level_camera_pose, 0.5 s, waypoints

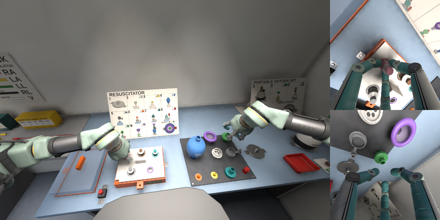R 358 471 413, 15 87 48, -19 -45 87, 31, tips 0 -24 147, 20 12 146, -20 12 147. L -195 549 311, 3 97 26, 15 -26 95, 18, tips 0 18 146, 14 -8 146, -15 -7 146. Base. Camera 617, 0 63 77, 100 0 0
R589618353515587548481455587031t500500500i500500500m500500500 L451637328503597526515474595018t500500500i500500500m500500500 B500500500

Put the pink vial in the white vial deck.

Rt500499500m501500500 L451636328503597526515474595022t500503500i503499500m498499499
